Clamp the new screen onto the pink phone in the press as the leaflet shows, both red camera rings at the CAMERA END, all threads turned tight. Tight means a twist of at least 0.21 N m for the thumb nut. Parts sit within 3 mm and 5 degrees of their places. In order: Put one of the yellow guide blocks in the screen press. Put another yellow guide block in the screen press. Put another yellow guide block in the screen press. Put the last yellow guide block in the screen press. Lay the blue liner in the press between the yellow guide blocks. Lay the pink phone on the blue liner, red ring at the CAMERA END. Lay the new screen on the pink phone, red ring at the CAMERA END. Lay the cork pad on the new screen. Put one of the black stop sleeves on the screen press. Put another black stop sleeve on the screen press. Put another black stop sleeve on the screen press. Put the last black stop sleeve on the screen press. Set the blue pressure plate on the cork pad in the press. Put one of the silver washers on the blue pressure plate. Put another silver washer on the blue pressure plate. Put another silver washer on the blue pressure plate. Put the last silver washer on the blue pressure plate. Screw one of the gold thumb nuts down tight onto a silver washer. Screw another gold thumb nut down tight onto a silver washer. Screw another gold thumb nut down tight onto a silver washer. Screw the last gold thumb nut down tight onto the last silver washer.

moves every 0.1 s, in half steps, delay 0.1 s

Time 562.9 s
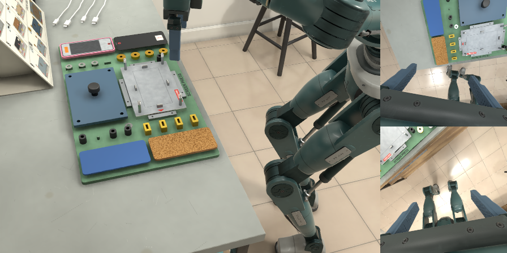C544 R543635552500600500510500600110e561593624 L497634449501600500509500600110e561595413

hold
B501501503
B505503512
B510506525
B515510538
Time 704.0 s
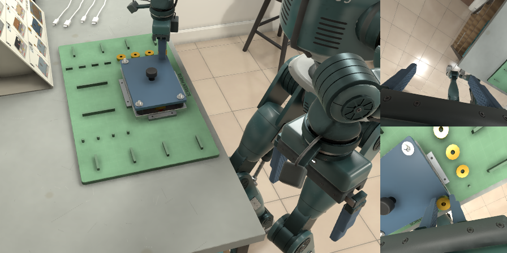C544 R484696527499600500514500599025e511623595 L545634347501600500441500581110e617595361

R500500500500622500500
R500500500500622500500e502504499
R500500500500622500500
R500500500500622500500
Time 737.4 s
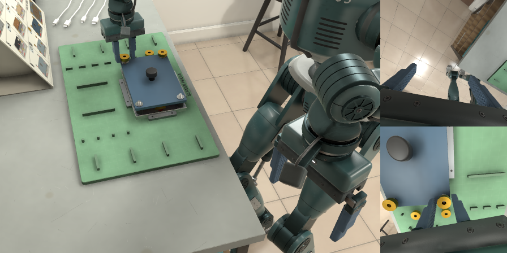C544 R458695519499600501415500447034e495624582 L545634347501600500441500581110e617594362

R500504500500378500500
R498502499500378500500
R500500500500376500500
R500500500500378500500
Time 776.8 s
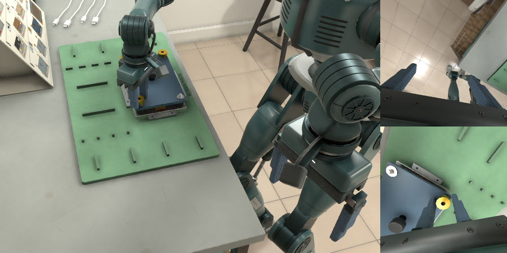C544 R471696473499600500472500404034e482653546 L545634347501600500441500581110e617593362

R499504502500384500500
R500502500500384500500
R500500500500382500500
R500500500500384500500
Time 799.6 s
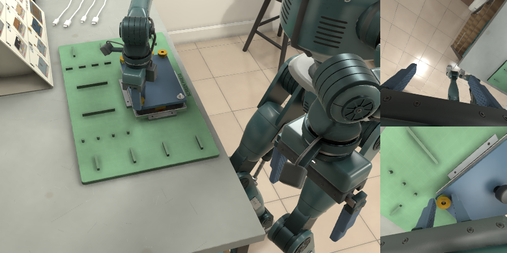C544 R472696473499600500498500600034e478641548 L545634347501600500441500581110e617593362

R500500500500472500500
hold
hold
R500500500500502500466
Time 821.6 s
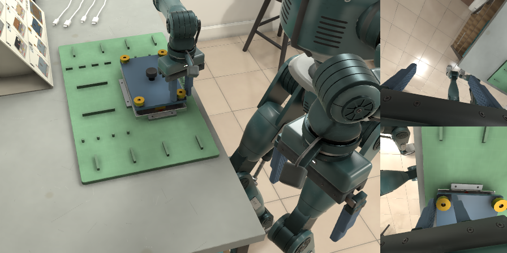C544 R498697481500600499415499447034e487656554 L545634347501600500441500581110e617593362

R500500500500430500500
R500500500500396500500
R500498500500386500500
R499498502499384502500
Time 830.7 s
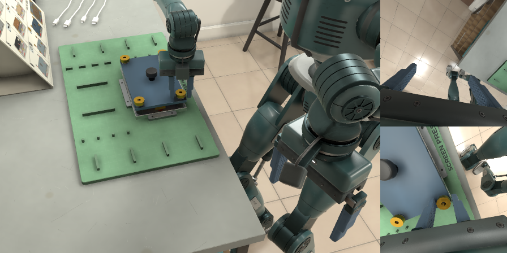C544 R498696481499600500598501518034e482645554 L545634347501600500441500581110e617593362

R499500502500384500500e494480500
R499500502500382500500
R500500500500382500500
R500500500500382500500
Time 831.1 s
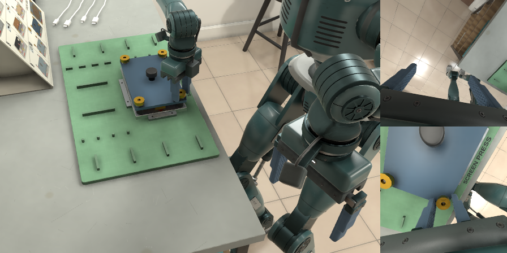C544 R498696481499600500552501586034e481642554 L545634347501600500441500581110e617593362

R500498500500384500500
R500500500500384500500
R500500500500384500500
R500500500500384500500
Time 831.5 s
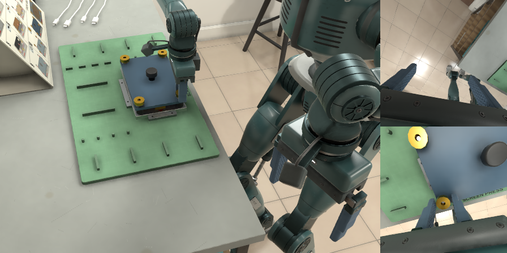C544 R498696481499600499460500592034e480640554 L545634347501600500441500581110e617593362

R500500500500382500500
R500500500500382500500
R500500500500408500500
R500500500500454500500
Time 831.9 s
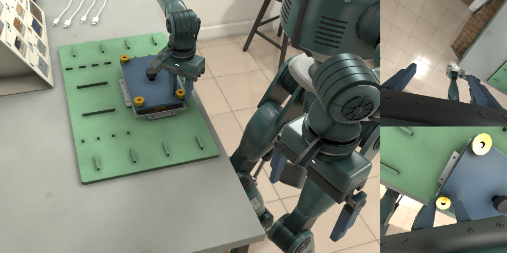C544 R498696481500600500405500532034e479638554 L545634347501600500441500581110e617593362

R500500500
hold
R500500500500500500500
hold
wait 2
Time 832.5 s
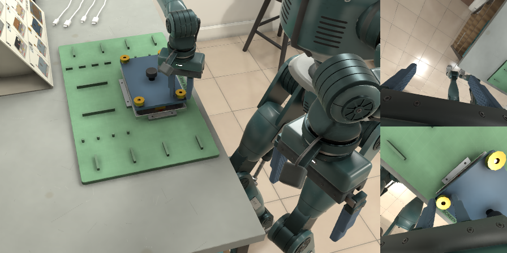C544 R498696481500600500402500521034e479638554 L545634347501600500441500581110e617593362

hold
R500502500
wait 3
R500500500500500500466
hold
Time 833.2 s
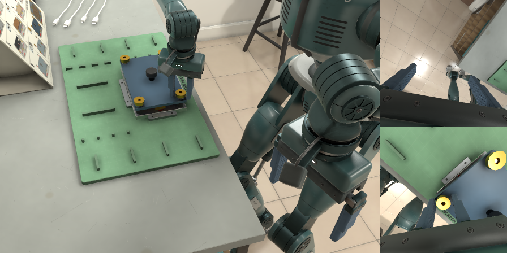C544 R498697481500600500402500521034e479638554 L545634347501600500441500581110e617593362

R501500498
hold
hold
hold
R500500500500526500500e499494498
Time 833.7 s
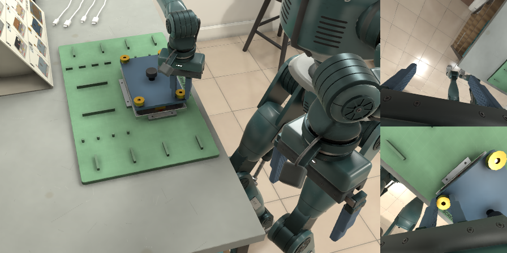C544 R498697481500600500402500521025e479638554 L545634347501600500441500581110e617593362

R501500498500570500500
R501500498500604500500
R501500498500616500500
R500500500500618500500
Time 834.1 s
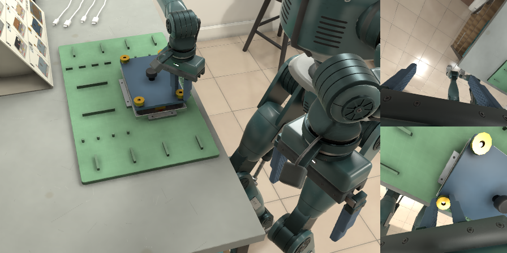C544 R498697481500600500420500560025e479638554 L545634347501600500441500581110e617593362

R500500500500616500500
R500500500500616500500
R500500500501618498500
R500500500501618498500
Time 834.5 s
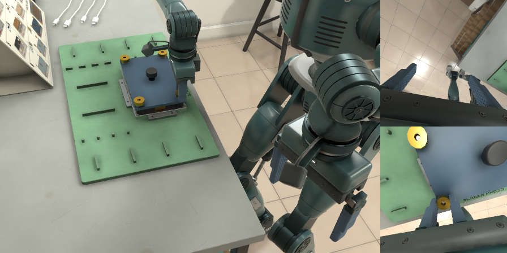C544 R498697481499600499502501600025e480642554 L545634347501600500441500581110e617593362

R500500500500618500500
R500500500500616500500
R500500500500618500500e502506501
R500500500500618500500
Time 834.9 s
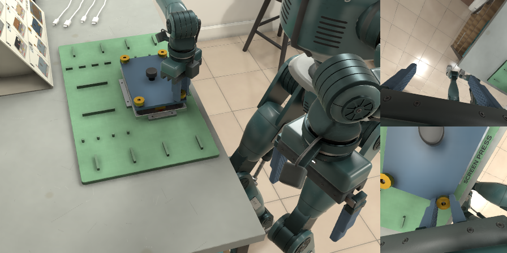C544 R498697481499600500576501564025e481644554 L545634347501600500441500581110e617593362

R500500500501616498500
R500500500501618498500
R500500500501616498500
R500500500501616498500
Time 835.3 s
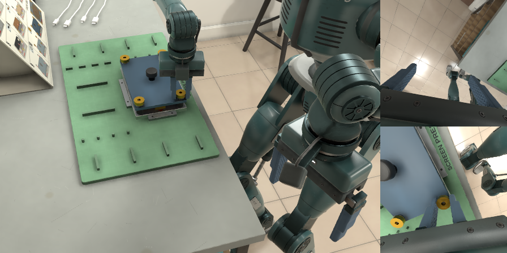C544 R498697481499600500600501496025e482646554 L545634347501600500441500581110e617593362

R502500501501616498500
R502500501501618498500
R502500501501618498500
R502500501501618498500
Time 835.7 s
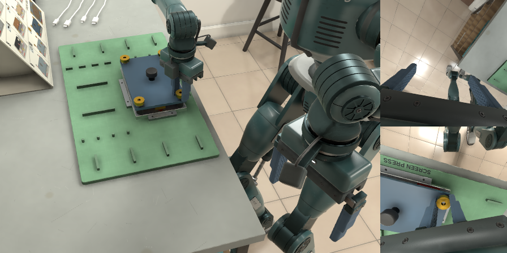C544 R498697481499600500563500423025e483649554 L545634347501600500441500581110e617593362

R502500499500616500500
R502500499498616499500e506512500
R502500499498618499500
R502500499498618499500
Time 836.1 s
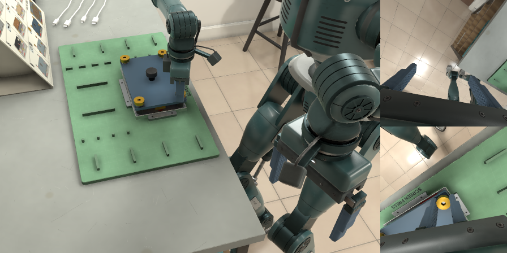C544 R498697481499600500484500401025e485653554 L545634347501600500441500581110e617593362

R502500499498616499500
R501500496498592499500
R501500496498546499500
hold
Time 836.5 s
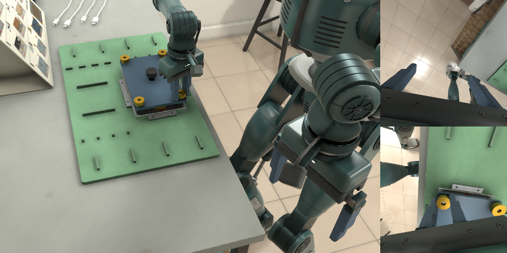C544 R498697481499600500418500442025e487656554 L545634347501600500441500581110e617593362

hold
R501500496498500499510
R501500496498500499509
R501500498
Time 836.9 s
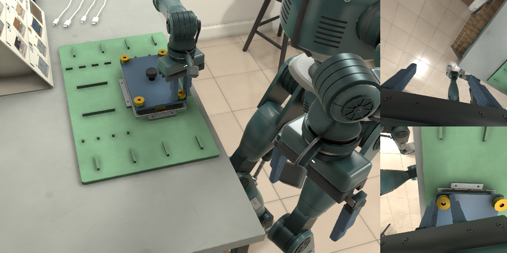C544 R498697481500600500415499447032e487657554 L545634347501600500441500581110e617593362

R500500500500498500500
R499500502500490500500
R500500500500450500500
R500498500500408500500
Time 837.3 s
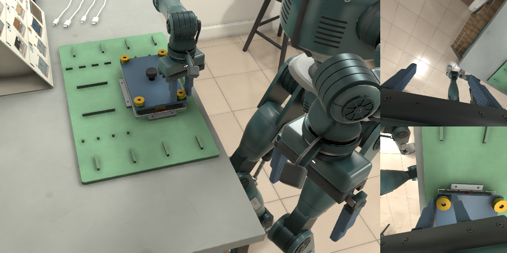C544 R498697481500600500419499442034e486656554 L545634347501600500441500581110e617593362

R500498500500384500500
R500498500500380500500
R500500500500380500500
R499500502500380500500e491476503
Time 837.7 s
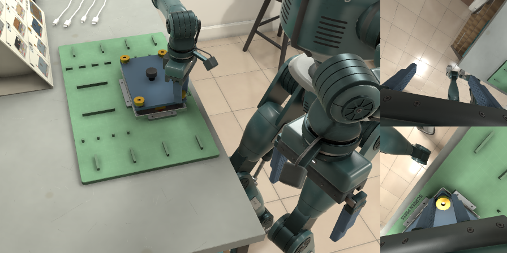C544 R498697481500600500487500401034e484652554 L545634347501600500441500581110e617593362

R500500500498380499500
R500498500498380501500
R500500500499380502500
R500500500500380500500
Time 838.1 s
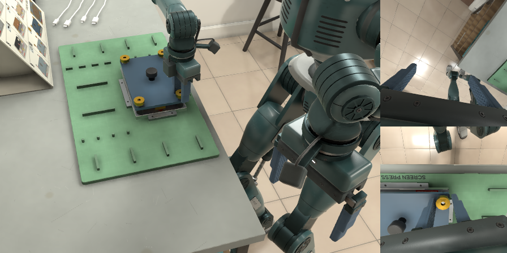C544 R498697481499600499568500426034e483648554 L545634347501600500441500581110e617593362

R500500500500380500500
R500500500500380500500
R500500500500378500500
R500500500500380500500
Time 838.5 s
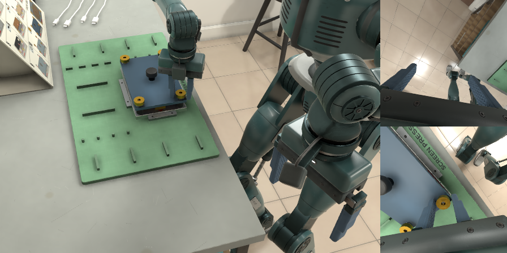C544 R498697481499600500600501494034e482646554 L545634347501600500441500581110e617593362

R500500500500380500500
R500500500500380500500
R498500501500380500500e494480500
R499500502500388500500
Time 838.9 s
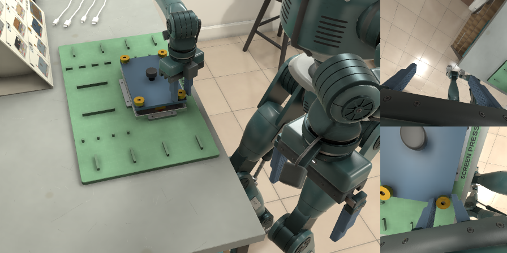C544 R498697481499600500569501572034e481644554 L545634347501600500441500581110e617593362

R500500500500428500500
R500500500500472500500
hold
R500500500
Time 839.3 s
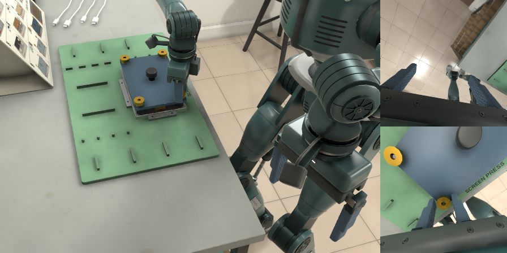C544 R498697481499600500522500598034e480641554 L545634347501600500441500581110e617593362

R500500500500500500466
hold
hold
hold
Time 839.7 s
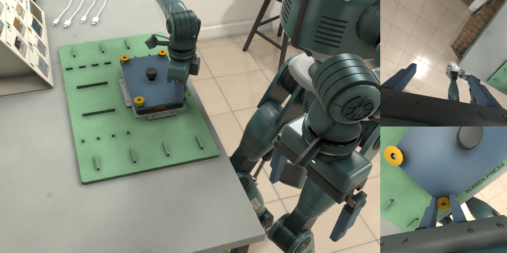C544 R498697481499600500522500598026e480641554 L545634347501600500441500581110e617593362

R500500500500508500500
R500500500500548500500
R500500500500592500500
R500500500500614500500
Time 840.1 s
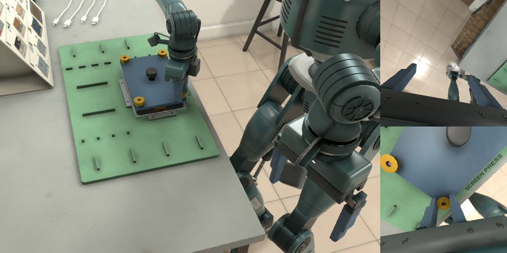C544 R498697481499600500543500590025e480642554 L545634347501600500441500581110e617593362

R500500500500620500500
R500500500500620500500
R501500498500620500500
R501500498500620500500
